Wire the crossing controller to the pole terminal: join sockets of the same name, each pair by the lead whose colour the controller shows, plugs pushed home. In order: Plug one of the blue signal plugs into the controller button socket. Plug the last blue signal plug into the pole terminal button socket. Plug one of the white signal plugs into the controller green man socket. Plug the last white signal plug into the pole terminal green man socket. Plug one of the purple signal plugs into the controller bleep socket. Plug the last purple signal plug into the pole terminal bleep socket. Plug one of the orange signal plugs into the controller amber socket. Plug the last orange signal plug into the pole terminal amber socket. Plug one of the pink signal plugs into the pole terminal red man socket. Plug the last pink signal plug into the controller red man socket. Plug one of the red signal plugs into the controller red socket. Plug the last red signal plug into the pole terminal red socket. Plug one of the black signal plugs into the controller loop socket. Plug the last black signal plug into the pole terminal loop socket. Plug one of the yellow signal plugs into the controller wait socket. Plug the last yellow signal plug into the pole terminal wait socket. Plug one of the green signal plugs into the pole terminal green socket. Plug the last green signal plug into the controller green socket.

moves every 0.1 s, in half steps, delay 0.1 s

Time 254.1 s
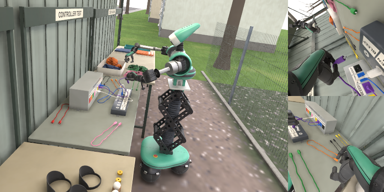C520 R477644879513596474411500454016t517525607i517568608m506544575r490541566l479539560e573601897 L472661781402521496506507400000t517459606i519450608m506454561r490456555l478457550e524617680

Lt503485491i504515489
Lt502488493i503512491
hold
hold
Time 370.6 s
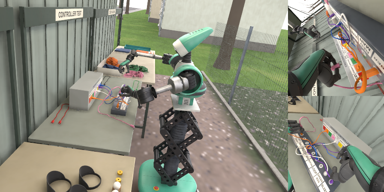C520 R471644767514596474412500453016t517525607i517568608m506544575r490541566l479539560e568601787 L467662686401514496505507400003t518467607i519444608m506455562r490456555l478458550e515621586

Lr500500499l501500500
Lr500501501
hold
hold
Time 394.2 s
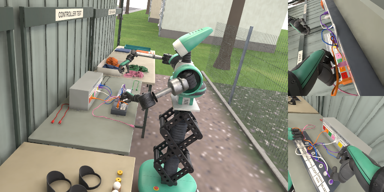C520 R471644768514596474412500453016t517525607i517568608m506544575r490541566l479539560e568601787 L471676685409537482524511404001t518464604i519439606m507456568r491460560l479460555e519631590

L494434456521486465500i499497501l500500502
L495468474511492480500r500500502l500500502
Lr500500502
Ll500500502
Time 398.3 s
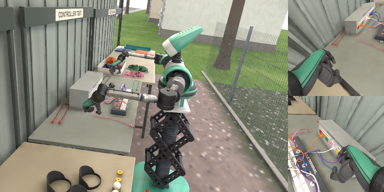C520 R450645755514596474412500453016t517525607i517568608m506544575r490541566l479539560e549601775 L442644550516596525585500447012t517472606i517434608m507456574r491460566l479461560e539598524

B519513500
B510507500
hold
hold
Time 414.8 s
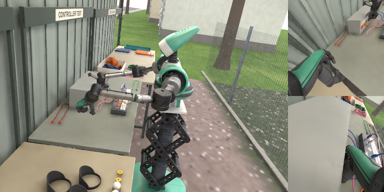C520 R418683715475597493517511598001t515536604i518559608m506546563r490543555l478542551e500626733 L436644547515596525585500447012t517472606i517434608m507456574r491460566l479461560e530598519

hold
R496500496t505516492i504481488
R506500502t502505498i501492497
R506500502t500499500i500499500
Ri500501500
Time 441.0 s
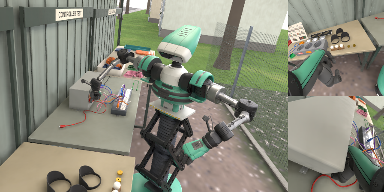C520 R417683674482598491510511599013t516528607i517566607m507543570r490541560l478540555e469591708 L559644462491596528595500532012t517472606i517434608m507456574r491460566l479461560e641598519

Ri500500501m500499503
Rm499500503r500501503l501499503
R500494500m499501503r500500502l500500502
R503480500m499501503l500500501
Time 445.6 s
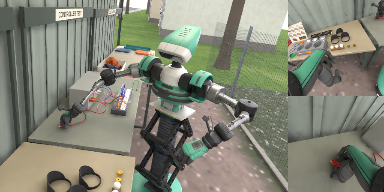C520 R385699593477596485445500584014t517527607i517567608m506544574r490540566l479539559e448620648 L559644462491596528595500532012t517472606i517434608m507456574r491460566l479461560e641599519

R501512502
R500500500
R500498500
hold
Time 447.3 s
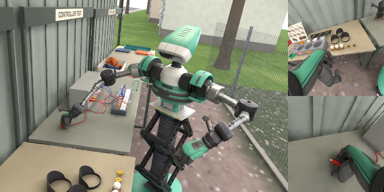C520 R385699593477596485445500584003t518533605i519557606m506544572r490540564l479539558e448620648 L559644462491596528595500532012t517472606i517434608m507456574r491460566l479461560e641599519

Rt501516492i503485493m500500497r500500497l501501498
Rt501511495i502489496m500500497l500500498
Rt501510495i502490496m500500497r500500497l500500498
Rm500500497l500500498
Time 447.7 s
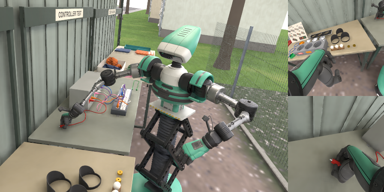C520 R385699593477596485445500583002t518533606i520558607m506544568r490540560l479540554e448620648 L559644462491596528595500532012t517472606i517434608m507456574r491460566l479461560e641599519

hold
Rm500500497r500501497l500501498
hold
hold
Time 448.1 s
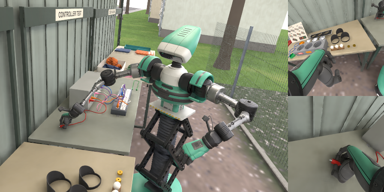C520 R385699593477596485445500583002t518533606i521558607m506544565r490541558l479541552e448620648 L559644462491596528595500532012t517472606i517434608m507456574r491460566l479461560e641599519

R500486500t502511493m500501499r500501499l500501499
R502468499
R511444491500490500500
R525426480501476502500r499502499
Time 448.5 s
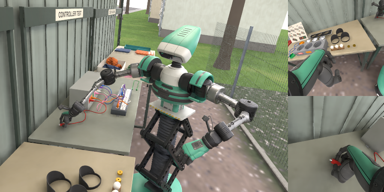C520 R386695593477596485445500583003t518534606i521558607m506545563r490542556l478542551e448619649 L559644462491596528595500532012t517472606i517434608m507456574r491460566l479461560e641599519

R541418464505460503500
R553422454507450505500t502513492i501487494
R560424450507444505500t502516490i501485492e494464532
R560426450507444505500t502518488i503483490
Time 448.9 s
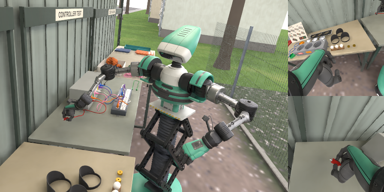C520 R395679585480596482422495563003t518534606i518557607m506545563r490543556l478542551e446613656 L559644462491596528595500532012t517472606i517434608m507456574r491460566l479461560e641599519

R557428450507444505500t502521486i504481488
R557432450507444505500t503523484i505479486
R556440451507442505500t503523484i505478485
R554450452507442505500
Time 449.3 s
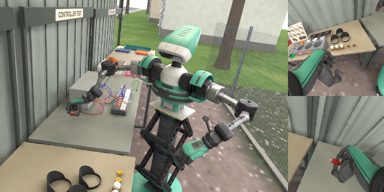C520 R407664575484597480404489526002t518534606i519557607m506545563r490543556l478542551e445607662 L559644462491596528595500532012t517472606i517434608m507456574r491460566l479461560e641598519

R551462455507444505500
R550468456507444505500t502519487i504481488m500501499e499484508
R548474458507444505500t502515490i503485492m500501498r500501498l500501499e499486508
R548476458507444505500t501511493i502489495m500501498e500488506
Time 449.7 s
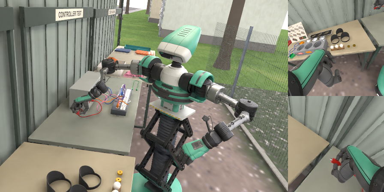C520 R419656564489597479403485480002t519535606i519558607m506546562r490544555l478542551e445603665 L559644462491596528595500532012t517472606i517434608m507456574r491460566l479461560e641598519

R548476458507444505500m500500499r500500499e498486501
R548476458507444505500r500500501e498488501
R546480462507446505500t501514491i503485491m500499501l501499501
R539480466505452503500t501513492i503486492
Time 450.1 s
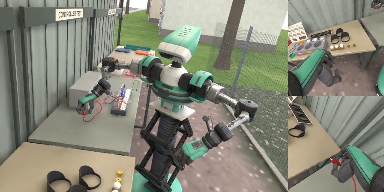C520 R428652557493598481417484447003t519534606i518558608m506546561r490544555l478543550e445601665 L559644462491596528595500532012t517472606i517434608m507456574r491460566l479461560e641599519

R529486475504466502500t501514492m500500501
R518488484501478502500t501510494i502489494
R509494492i502489495
Rt500510494
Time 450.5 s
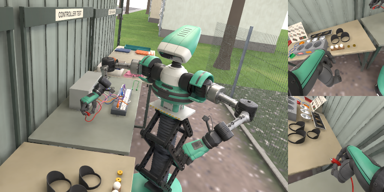C520 R434649552495598482431484429003t519534606i518558608m506545562r490544556l478542551e445600663 L559644462491596528595500532012t517472606i517434608m507456574r491460566l479461560e641598519

hold
hold
hold
B497498497
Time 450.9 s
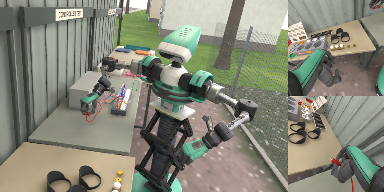C520 R434649552496598482431484429003t519534606i518558608m506545562r490544556l478542551e445600663 L559644462491596528595500532012t517472606i517434608m507456574r491460566l479461560e641598519

B491495490
B483491482
B475487475
B468482468
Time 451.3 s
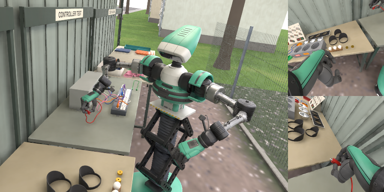C520 R432650561495598483429484432003t519534606i518558608m506545562r490544556l478542551e447600670 L554645467492595529596500529012t517472606i517434608m507456574r491460566l479461560e639599520

B461479461
B456477456
B452476451
B448474447
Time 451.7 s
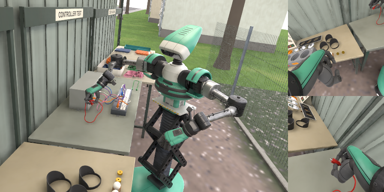C520 R431649601493598483420484442003t518534606i518558608m506545562r490544556l478542551e461600709 L539644491496596529599500515012t517472606i517434608m507456574r491460566l479461560e630598533

B445472444
B443471443
B443472443
B444472444
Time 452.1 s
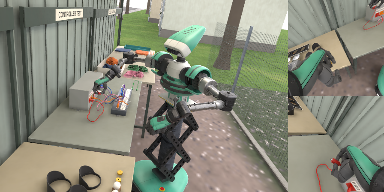C520 R436649642490598484413484454003t518534606i518558608m506545562r490544556l478542551e478600739 L527644518500596529600500501012t517472606i517434608m507456574r491460566l479461560e623599544

B446473445
B449474448
B453476452
B458478457
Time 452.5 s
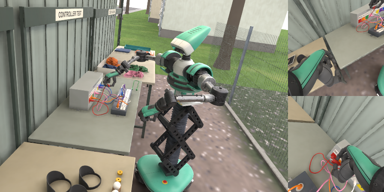C520 R448649685488598486407484468003t518534606i518558608m506545562r490544556l478542551e505600776 L519644549504596529599500485012t517472606i517434608m507456574r491460566l479461560e617598560

B463480462
B469483469
B477487476
Ri502488493 B484492483
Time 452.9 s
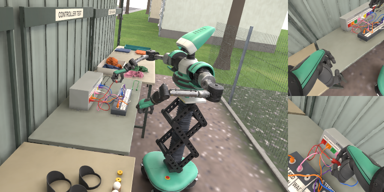C520 R460649715486598487404484479003t518534606i518558608m506545562r490544556l478542551e530600802 L516643572507596528597500475012t517472606i517434608m507456574r491460566l479461560e614598574

B492496491
hold
hold
hold
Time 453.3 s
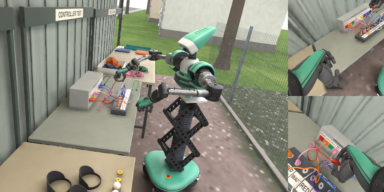C520 R462649719486598488403484480003t518534606i518558608m506545562r490544556l478542551e534600805 L515644574508596528596500473012t517472606i517434608m507456574r491460566l479461560e614598575

hold
hold
hold
hold
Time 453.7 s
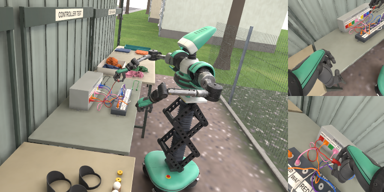C520 R462649719486598488403484480003t518534606i518558608m506545562r490544556l478542551e534600805 L515644574508596528596500473012t517472606i517434608m507456574r491460566l479461560e614598575

hold
hold
hold
hold
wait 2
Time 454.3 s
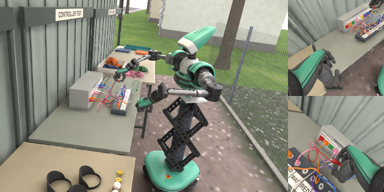C520 R462649719486598488403484480003t518534606i518558608m506545562r490544556l478542551e534600805 L515644574508596528596500473012t517472606i517434608m507456574r491460566l479461560e614598575

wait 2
R502498500503498503500
R502498499508494508500
R505498497518486517500
R505498495525480523500
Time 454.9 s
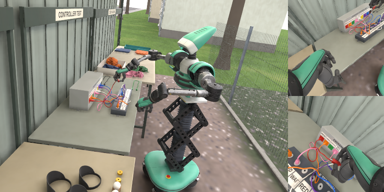C520 R462649719484598490404482478003t518534606i518558608m506545562r490544556l478542551e534600805 L515644574508596528596500473012t517472606i517434608m507456574r491460566l479461560e614598575

R508498494532476529500
R510500494535474534500
R510502494535474534500
R510502494535474534500
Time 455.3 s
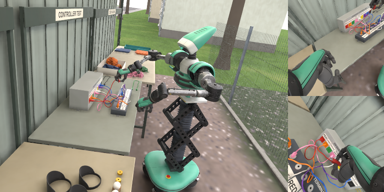C520 R463649718462592509416469455003t518534606i518558608m506545562r490544556l478542551e533601804 L515644574508596528596500473012t517472606i517434608m507456574r491460566l479461560e614598575

R512502493535474534500
R514504493535472534500e502502500
R512506495537472534500e501500502
R512506495537474534500
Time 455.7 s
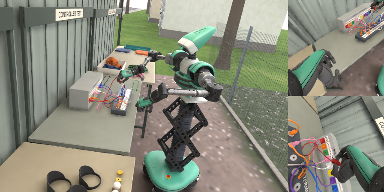C520 R464649717438576520435466432003t518534606i518558608m506545562r490544556l478542551e534602804 L515644574508596528596500473012t517472606i517434608m507456574r491460566l479461560e614598575

R514508495535474534500
R514506495535472534500
R511510497535472534500
R511510497535474534500t500509495
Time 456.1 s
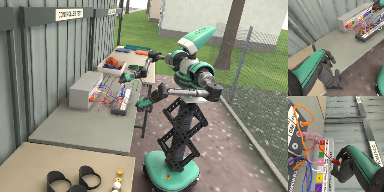C520 R466649716418552523458473413003t518534606i518558608m506545562r490544556l478542551e535604806 L515644574508596528596500473012t517472606i517434608m507456574r491460566l479461560e614599575

R511512497535474534500
R513516497535474532500
R516534496527480525500e500510498
R517550492516486517500
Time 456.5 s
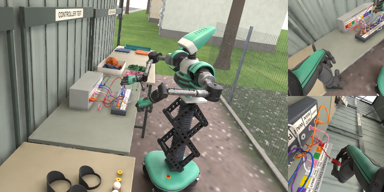C520 R468651715405526517480489403003t517534606i518558608m506545562r490544556l478542551e536606806 L515644574508596528596500473012t517472606i517434608m507456574r491460566l479461560e614599575

R512550493
R505540495501498502500
R500520500
hold
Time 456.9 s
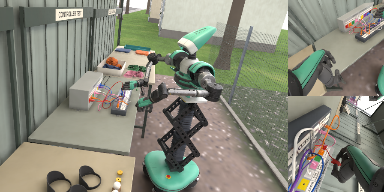C520 R469661714403520514484493401003t517534606i518558608m506545562r490544556l478542551e535610804 L515644574508596528596500473012t517472606i517434608m507456574r491460566l479461560e614599575

hold
R502500500
hold
hold
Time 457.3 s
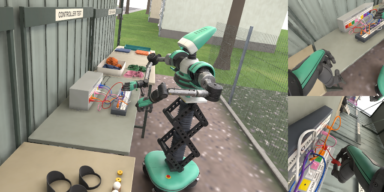C520 R470661714403520514484493402003t517534606i518558608m506545562r490544556l478542551e535610804 L515644574508596528596500473012t517472606i517434608m507456574r491460566l479461560e614598575

R500498500
hold
R500500500
R506506500502500499500
R513514499503500497500
R519526499502500492500
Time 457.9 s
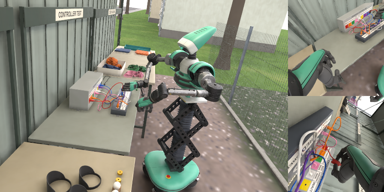C520 R470662714403521514484494401003t517534606i518558608m506545562r490544556l478542551e535610804 L515644574508596528596500473012t517472606i517434608m507456574r491460566l479461560e614598575

R521536497502500492500
R517544498503500495500
R506548500e491514485
R489540503500500498500e489508485
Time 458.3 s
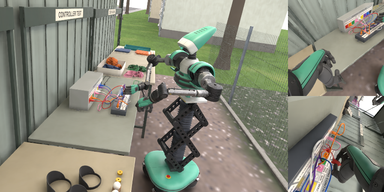C520 R474670714404525515484496401003t517534606i518558608m506545562r490544556l478542551e534612803 L515644574508596528596500473012t517472606i517434608m507456574r491460566l479461560e614598575

R471528509
R460516510
R460508512
R471510509
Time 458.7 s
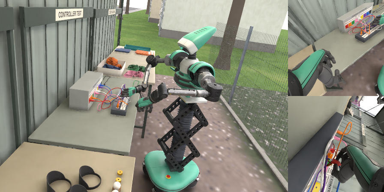C520 R468675715404525515484496401003t517534606i518558608m506545562r490544556l478542551e533614800 L515644574508596528596500473012t517472606i517434608m507456574r491460566l479461560e614599575

R484516504
R499520498t502512494i503487493
R505518495
R513510491
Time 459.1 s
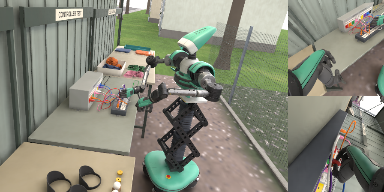C520 R465679715404525515484496401003t518534606i518558608m506545562r490544556l478542551e532616799 L515644574508596528596500473012t517472606i517434608m507456574r491460566l479461560e614598575

R518502488
R522500485
R522500485
R523500483
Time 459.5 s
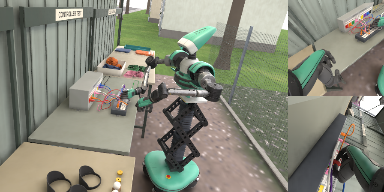C520 R469680713404525515484496401003t518534606i518558608m506545562r490544556l478542551e532617798 L515644574508596528596500473012t517472606i517434608m507456574r491460566l479461560e614598575

R520498485
R513490491
R505480497e497488503
R497476503
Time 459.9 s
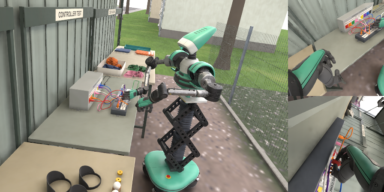C520 R472679711404526515484496401003t518534606i518558608m506545562r490544556l478542551e532618797 L515644574508596528596500473012t517472606i517434608m507456574r491460566l479461560e614598575

R492480506
hold
R498496501
hold
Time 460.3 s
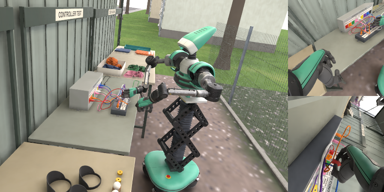C520 R471675711404526515484496401003t518534606i518558608m506545562r490544556l478542551e532615798 L515644574508596528596500473012t517472606i517434608m507456574r491460566l479461560e614599575

hold
R492502506
R483504510
R478504513500498500500
R481504512
R487502509
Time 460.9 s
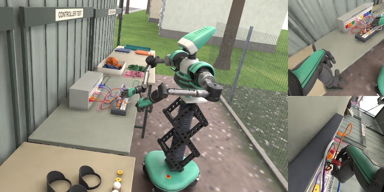C520 R468676713404525514485496401003t518534606i518558608m506545562r490544556l478542551e532615799 L515644574508596528596500473012t517472606i517434608m507456574r491460566l479461560e614599575

hold
hold
R500500498
hold
hold
